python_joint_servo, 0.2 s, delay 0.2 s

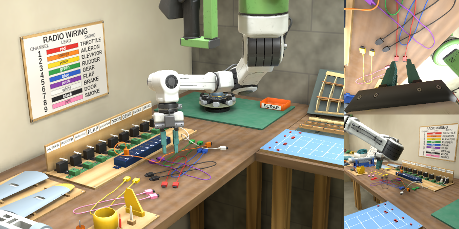R joints 56 61 -97 123 -106 94 114, 613 97 109, -15 16 -97, -72 -69 0, 28. Torso joints 510. Base. Camera -406 1360 756, 59 -74 -31, -79 -61 -3
arm.servo_j([0.982, 1.073, -1.701, 2.139, -1.853, 1.644, 1.982])
arm.gripper.move(0.028)
torso.move(0.510)
base.move(0.000, 0.000, 0.000)

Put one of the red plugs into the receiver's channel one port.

arm.servo_j([1.146, 0.958, -1.807, 2.175, -1.907, 1.561, 2.132])
